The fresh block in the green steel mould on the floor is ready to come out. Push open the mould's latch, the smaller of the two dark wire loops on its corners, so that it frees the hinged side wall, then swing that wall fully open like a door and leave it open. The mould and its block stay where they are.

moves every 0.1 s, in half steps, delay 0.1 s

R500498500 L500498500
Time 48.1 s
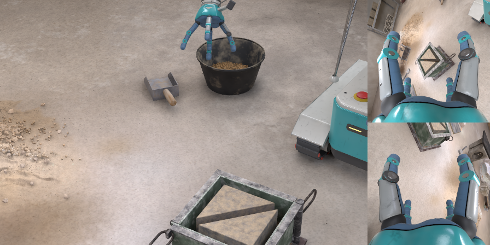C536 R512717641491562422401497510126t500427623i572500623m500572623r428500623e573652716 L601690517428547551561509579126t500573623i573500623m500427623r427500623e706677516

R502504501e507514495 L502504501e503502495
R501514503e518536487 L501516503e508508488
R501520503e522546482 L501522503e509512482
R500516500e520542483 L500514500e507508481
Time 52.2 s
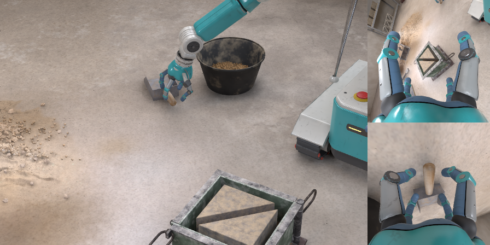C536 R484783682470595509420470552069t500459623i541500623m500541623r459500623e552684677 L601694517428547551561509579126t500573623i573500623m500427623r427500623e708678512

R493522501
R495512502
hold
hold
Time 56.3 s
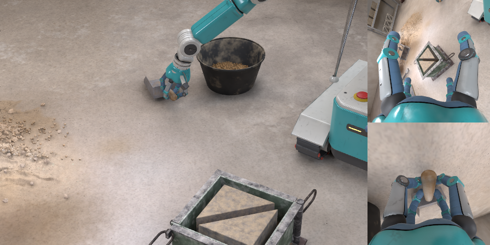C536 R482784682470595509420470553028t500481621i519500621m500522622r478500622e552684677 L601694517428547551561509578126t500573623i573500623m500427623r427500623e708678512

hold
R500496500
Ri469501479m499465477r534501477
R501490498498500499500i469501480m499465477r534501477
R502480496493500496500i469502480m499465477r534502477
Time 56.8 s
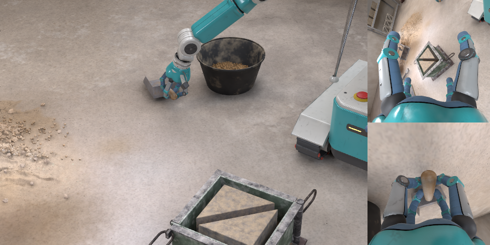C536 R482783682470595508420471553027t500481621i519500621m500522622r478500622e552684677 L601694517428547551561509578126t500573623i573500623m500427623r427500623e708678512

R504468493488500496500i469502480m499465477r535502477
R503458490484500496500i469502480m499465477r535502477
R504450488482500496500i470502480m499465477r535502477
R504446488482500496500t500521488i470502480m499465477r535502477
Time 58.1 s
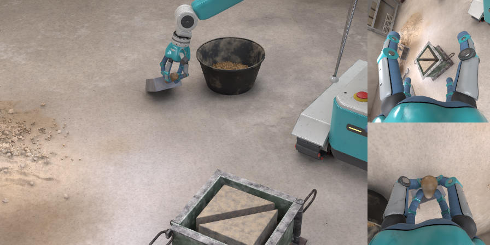C536 R484765677477597488419488557024t500485620i515500621m500522622r478500622e560679690 L601694517428547551561509578126t500573623i573500623m500427623r427500623e708678512

R500470500481502493500i475504483m498465476r535504476
R502460496475502492500i475504483m497465475r535504476
R501456494470502489500i475505483m497465475r535504476
R499458493470504489500t499516491i476505483m497464475r535504476
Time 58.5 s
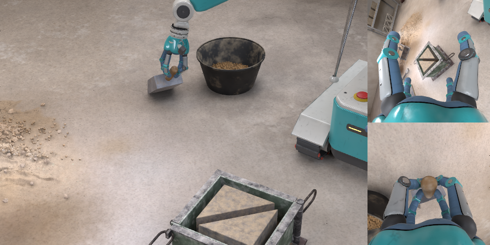C536 R485758676483594472419503559024t500485620i515500621m500522622r478500622e559677693 L601694517428547551561509578126t500573623i573500623m500427623r427500623e708678512

R497464492470506489500t499515491i476505484m497464475r535505476
R498466490469506491500t499515491i476505484m497464475r535505476
R496470489469508491500t499515491i476505484m497464475r535505476
R498472490470510492500i477506485m497464475r535505476
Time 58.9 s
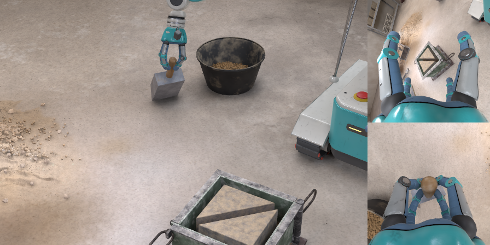C536 R484751673488587452423523560023t500486620i515500620m500522622r478500622e556675693 L601694517428547551561509578126t500573623i573500623m500427623r427500623e708678512

R498476490470510492500t499514492i477506485m497464475r535505476
R497480487470510494500t499514492i477506485m496464475r535505476
R496484485471512495500t499514492i477506485m496464474r535505475
R499486484471512495500t499513492i478506485m496464474r535506475
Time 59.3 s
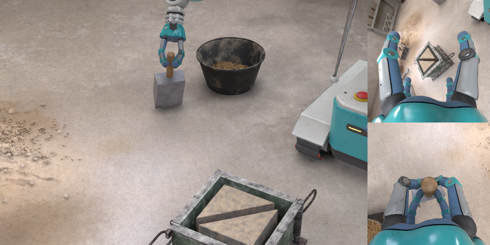C536 R483747670488575435430540559023t500486620i514500620m500522622r478500622e554676691 L601694517428547551561509578126t500573623i573500623m500427623r427500623e708678512

R501486480471512495500t499513492i478507486m496464474r535506475
R501488476471512495500t499513492i478507486m496464474r535506475
R502486470470514497500t499512493i479507487m496464474r535506475
R500480464472514497500t499510495i483507489m495464474r536506475
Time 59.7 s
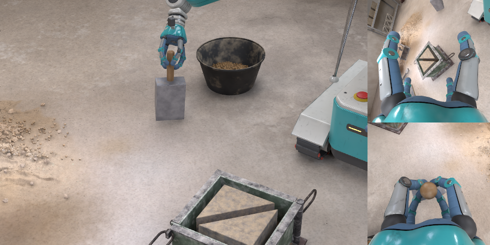C536 R483745665483560422437555555020t500489619i510500619m500522622r478500622e553678688 L601694517428547551561509578126t500573623i573500623m500427623r427500623e708678512

R501470458472516497500t499508496i485508491m495464474r536507475
R500460446474516498500t499508495i485508490m495464473r536507474
R502464456480514499500t499508495i485508490m495464473r536507474
R501478480t499508495i486509490m495464473r536507474
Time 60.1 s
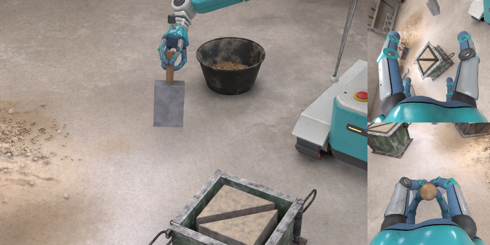C536 R483738655475546415444565551020t500489619i511500619m500522622r478500622e560683685 L601694517428547551561509578126t500573623i573500623m500427623r427500623e708678512

Rt499507496i486509491m494464473r536507474
Rt499507496i487509491m494464473r536508474
R502496501497500501500t498507496i487510492m494464473r536508474
Rt498507496i487510492m494464473r536508473
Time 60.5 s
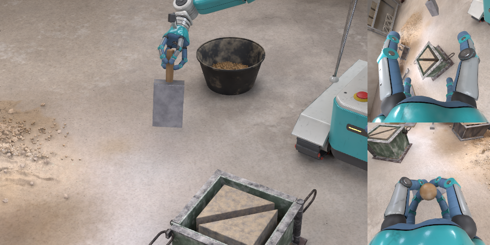C536 R483737654474545414445566551020t500488619i511500619m500522622r478500622e561683684 L601694517428547551561509578126t500573623i573500623m500427623r427500623e708678512

Rt498506496i487510492m494464472r536508473
R500494491500500500500t498506496i488510492m494464472r536508473
R501488476500502500500t498506496i488511492m493464472r536508473
R501480453501506498500t498506497i489511493m493464473r536508473
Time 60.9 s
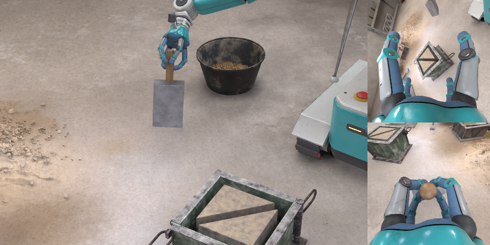C536 R483737652474545415445566551021t500488619i511500619m500522622r478500622e562684684 L601694517428547551561509578126t500573623i573500623m500427623r427500623e708678512

R500470433504510497500t498506497i489511493m493464472r536509473
R500466420504510497500t498506497i489511493m493464472r536509473
R499464417502510496500t498506497i489511493m493464472r536509473
R497462411502512496500t498506497i489511494m493463472r536509473
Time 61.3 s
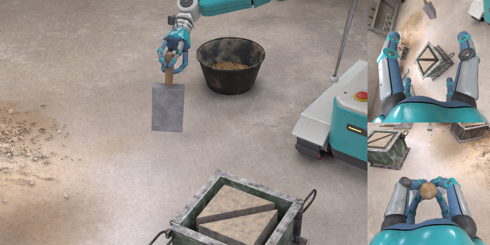C536 R483731635469548418451566557021t500488620i512500619m500522622r478500622e570687680 L601694517428547551561509578126t500573623i573500623m500427623r427500623e708678512

R495462406504512497500t498506497i489511494m492463472r536509473
R491460400504512496500t498506497i490511494m492463472r536509473
R490458399503512495500t498506497i490511494m492463472r536509473
R488456398502514496500t498505497i490511494m492463472r536509473
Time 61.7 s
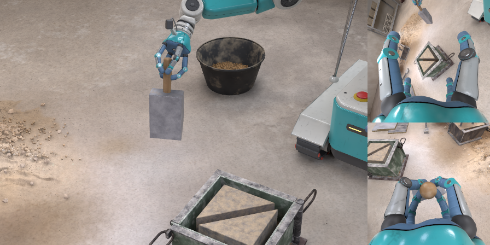C536 R481723614463553423459565564021t500488620i512500620m500522622r478500622e570690674 L601694517428547551561509578126t500573623i573500623m500427623r427500623e708678512

R489460401504514496500t498505497i490511494m492463472r536509473e486518437
R490460399504514496500t498506497i490511494m492463472r536509473
R491462397504514496500t498506497i490511494m492463472r536509473
R492466398504514496500t498506497i490511494m492463472r536509473
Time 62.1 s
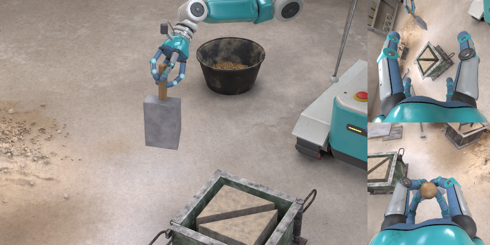C536 R479716592457557430468563571021t500488620i512500620m500522622r478500622e567693659 L601694517428547551561509578126t500573623i573500623m500427623r427500623e708678512

R493466396504514496500t498506497i490511494m492463472r536509473
R498468396504514496500t498505497i490511494m492463472r536509473
R502470396504514496500t498506496i490511494m492463472r536509473
R504476397504514496500t498506496i490511494m492464472r536509473
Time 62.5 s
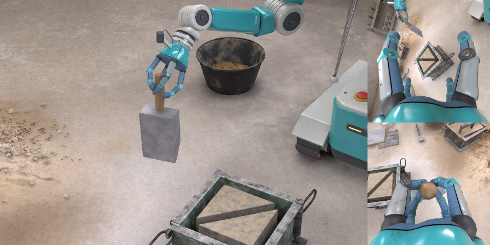C536 R478710570452561437478561576021t500488620i512500620m500522622r478500622e565694638 L601694517428547551561509579126t500573623i573500623m500427623r427500623e708678512

R507484401504512496500t498505497i490511494m492464472r536509473
R509490406504512496500t498505497i490511494m492464472r536509473
R509494413504512496500t498505497i490511494m492464472r536509473
R510494420504510497500t498505497i490511494m492464472r536509473
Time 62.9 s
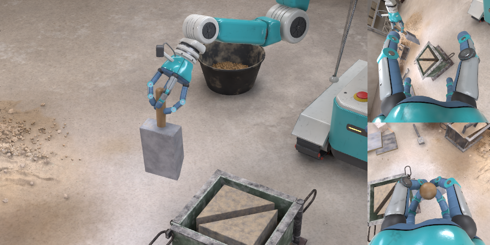C536 R480708549449566444488559580021t500488620i512500620m500522622r478500622e565690619 L601694517428547551561509579126t500573623i573500623m500427623r427500623e708678512

R507494432503508499500t498505497i490511494m492464472r536509473
R502496447501508498500t498505497i490511494m492464472r536509473
R500496455501506498500t498505497i490511494m492464472r536509473
R499498470501504498500t498505497i490511494m492464472r536509473
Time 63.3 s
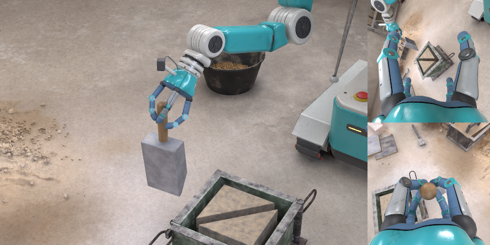C536 R481709536447567448493557582021t500488620i511500619m500522622r478500622e564685608 L601694517428547551561509579126t500573623i573500623m500427623r427500623e708678512

R500496487t498505497i490511494m492464472r536509473
R501494498500500500500t498505497i490511494m492464472r536509473
Rt498505497i490511494m492464472r536509473
R502494501t498505497i490511494m492464472r536509473
R502494501500500500500t498505497i491511494m492464472r536509473
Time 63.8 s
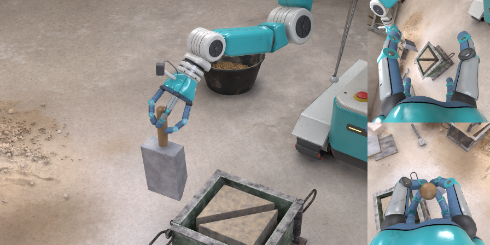C536 R481709534447568449494557582021t500488620i511500619m500522622r478500622e564684607 L601694517428547551561509578126t500573623i573500623m500427623r427500623e708678512

R500496500t498506497i491511494m492464472r536509473
R498498495t498505497i491511495m492464473r536509473
R496504489497500501500t498505497i490511495m492464473r536509473e489498499
R496508480t498505497i491511495m492464473r536509473e490496497
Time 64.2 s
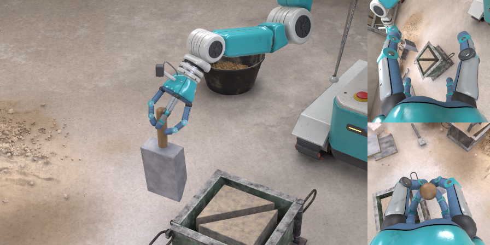C536 R480710533447568449494557582021t500488620i512500619m500522622r478500622e563684607 L601694517428547551561509578126t500573623i573500623m500427623r427500623e708678512

R498514477496500503500t498506497i490511494m492464472r536509473e492496494
R502512479t498506497i490511494m492464472r536509473
R503510486497500501500t498505497i490511494m492464472r536509473
R503504490t498505497i491511495m492464473r536509473
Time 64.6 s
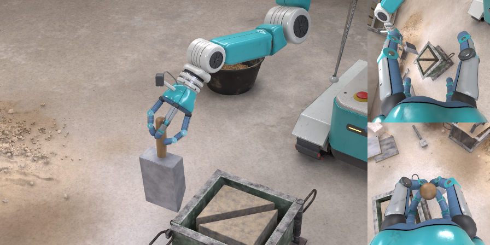C536 R480713529447566447493559581021t500488620i511500619m500522622r478500622e562683605 L601694517428547551561509579126t500573623i573500623m500427623r427500623e708678512

R503504495497500501500t498506497i491511495m492464473r536509473
Rt498506497i491511495m492464473r536509473
Rt498506497i490511495m492464473r536509473
Rt498506496i490511494m492464472r536509473
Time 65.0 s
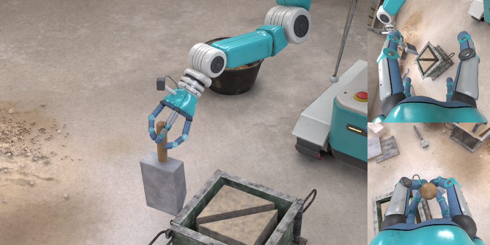C536 R480715528446566447493559580021t500488620i512500620m500522622r478500622e562683605 L601694517428547551561509578126t500573623i573500623m500427623r427500623e708678512

Rt498506496i490511494m492464472r536509473
Rt498506497i490511494m492464473r536509473
Rt498505497i491511495m492464473r536509473
Rt498505497i491511495m492464473r536509473
R499492502t498506496i491511494m492464472r536509473
Rt498506497i491511494m492464473r536509473
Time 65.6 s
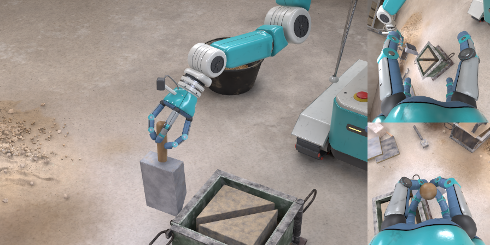C536 R480715528446566447493559580021t500488620i511500620m500522622r478500622e562683605 L601694517428547551561509578126t500573623i573500623m500427623r427500623e708678512

Rt498506497i490511494m492464473r536509473
Rt498505497i491511495m492464473r536509473
Rt498505497i491511495m492464473r536509473
R503496499t498506497i491511495m492464473r536509473
R504498497500502500500t498506497i490511495m492464473r536509473
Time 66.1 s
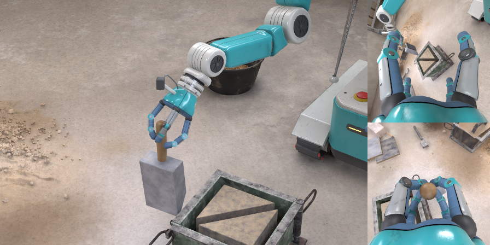C536 R480715528446566447493559580021t500488620i512500619m500522622r478500622e562683605 L601694517428547551561509578126t500573623i573500623m500427623r427500623e708678512

R506500496t498506497i490511495m492464473r536509473
R504502497t498506496i490511494m492464473r536509473
R502504501t498506496i490511494m492464473r536509473
R502504501t498506496i490511494m492464473r536509473
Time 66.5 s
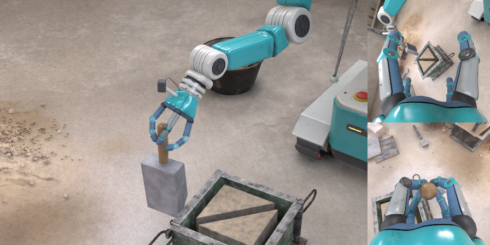C536 R481716527446566447494559580021t500488620i512500620m500522622r478500622e563683604 L601694517428547551561509578126t500573623i573500623m500427623r427500623e708678512

R503508504499500502500t498506497i490511494m492464473r536509473
R504512504t498506497i490511494m492464473r536509473
R508514506497500501500t498506497i490511494m492464473r536509474
R509516509497500501500t498505497i490511494m492464473r536509474
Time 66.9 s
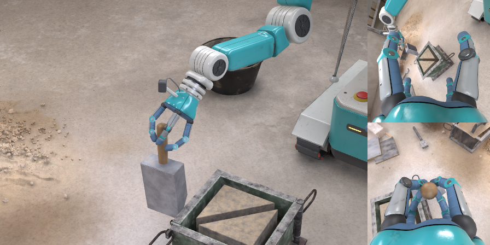C536 R481716528445564446493560579021t500488620i512500620m500522622r478500622e563684605 L601694517428547551561509578126t500573623i573500623m500427623r427500623e708678512

R509520509497500501500t498506497i490511494m492464473r536509474
R510522507497500501500t498505497i490511494m492464473r536509474
R512524508497500501500t498505497i490511494m492463473r536509474
R513526509497500501500t498505496i489511493m492463473r536509474
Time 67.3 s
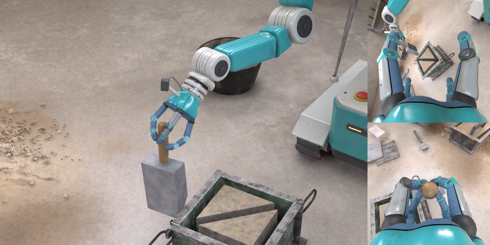C536 R482717530443561445492563577021t500488620i512500620m500522622r478500621e565685608 L601694517428547551561509578126t500573623i573500623m500427623r427500623e708678512

R512522508496500503500t498505497i490511494m492464473r536509474
R504494506493500505500t498506496i490511494m492464473r536509473
R505498509494500504500t498506497i490511494m492464473r536509474
R504498506t498506497i490511494m492464473r536509474
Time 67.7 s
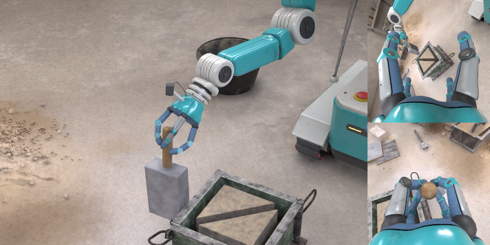C536 R483721531442559443491565576021t500488620i512500619m500522621r478500622e568687610 L601694517428547551561509578126t500573623i573500623m500427623r427500623e708678512

R503496504t498506497i490511494m492464473r536509474
R502496501497500501500t498506496i490511494m492464473r536509473
Rt498506496i490511494m492464473r536509473
Rt498506496i490511494m492464473r536509473
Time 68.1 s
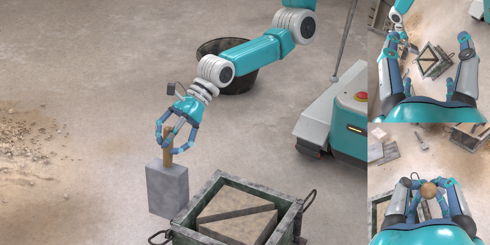C536 R483722531442558442491565575021t500488620i512500619m500522621r478500622e568687611 L601694517428547551561509578126t500573623i573500623m500427623r427500623e708678512

Rt498506496i490511494m492464473r536509473
R502492505496500503500t498506497i490511494m492464473r536509474
R505490512493498505500t498506497i490511494m492464473r536509474
R507492517489498508500t498506497i490511494m492464473r536509474
R507498517487500509500t498506496i490511494m492464473r536509473
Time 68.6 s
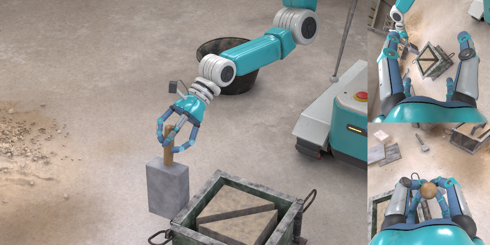C536 R484721533441553440488568572021t500488620i512500619m500522621r478500622e570689614 L601694517428547551561509578126t500573623i573500623m500427623r427500623e708678512

R511508519485500508500t498505496i490511494m492464473r536509473
R513514520485500508500t498505496i490511494m492464473r536509473
R514518522487500509500t498505497i490511494m492464473r536509474
R514522522487500509500t498506497i490511494m492464473r536509474
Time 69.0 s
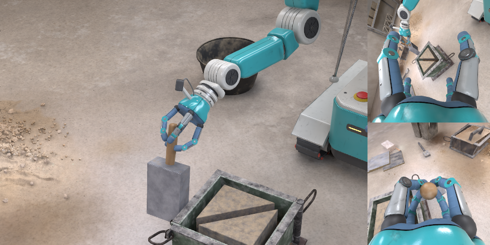C536 R486724537438543435484574565021t500488619i512500619m500522621r478500622e573692621 L601694517428547551561509578126t500573623i573500623m500427623r427500623e708678512

R511520519487500509500t498505497i490511494m492464473r536509474
R510520516487500509500t498505497i490511494m492464473r536509474
R508512511t498505497i490511494m492464473r536509474
R504504506496500503500t498505497i490511494m492464473r536509474
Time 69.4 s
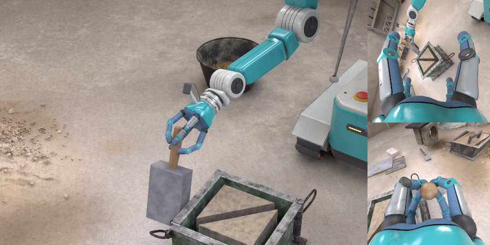C536 R489729541436535432480579558021t500488619i512500619m500522621r478500622e573693627 L601694517428547551561509578126t500573623i573500623m500427623r427500623e708678512

Rt498506497i490511494m492464473r536509474
Rt498506497i490511494m492464474r536509474
Rt498506497i490511494m492464474r536509474
R503502504496500504500t498506497i490511494m492464474r536509474
R506512510490500506500t498506497i490511494m492464474r536509474
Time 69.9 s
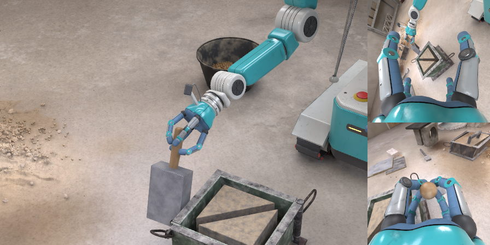C536 R488729541435533431479579558021t500488620i512500620m500522621r478500622e572693628 L601694517428547551561509578126t500573623i573500623m500427623r427500623e708678512

R509520513488500507500t498506496i490511494m492464473r536509474
R509520513487500509500t498506496i490511494m492464474r536509474
R506516510488500507500t498506496i490511494m492464474r536509474
R504512506490500506500t498506497i490511494m492464474r536509474
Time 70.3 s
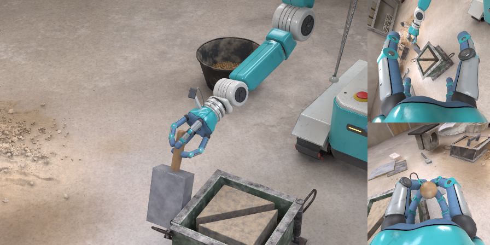C536 R490734543434524429475582551021t500488620i512500620m500522621r478500622e570694632 L601694517428547551561509578126t500573623i573500623m500427623r427500623e708678512

R503506504t498506497i490511494m492464474r536509474
Rt498506496i490511494m492464474r536509474
R500492500497500501500t498506496i490511494m492464474r536509474
Rt498506496i490511494m492464474r536509474
